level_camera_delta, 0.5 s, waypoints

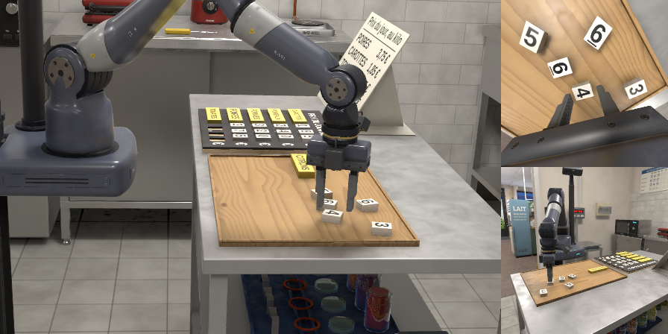R 181 548 1469, 0 100 0, 95 0 -31, 46. Base. Camera 594, 1 31 95, 100 -4 0

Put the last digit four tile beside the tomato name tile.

R497517501 B500500500
